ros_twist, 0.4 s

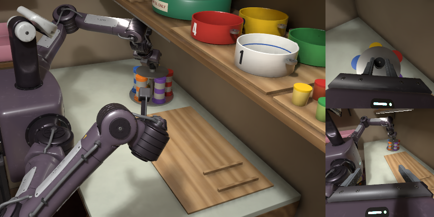R 253 -322 327, 21 91 -36, 98 -22 0, 110. L 624 340 164, 52 49 -70, 68 -73 0, 31. Base. Camera -54 -1059 827, 41 77 -50, 90 -44 5

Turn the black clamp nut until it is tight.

right_twist: {linear: {x: -0.001, y: 0.001, z: 0.001}, angular: {x: 0.00, y: 0.00, z: 0.00}}
right_gripper: {position: 0.110}
left_twist: {linear: {x: 0.000, y: 0.002, z: -0.001}, angular: {x: -0.01, y: 0.00, z: -0.92}}
left_gripper: {position: 0.028}
cmd_vel: {linear: {x: 0.000, y: 0.000}, angular: {z: 0.003}}
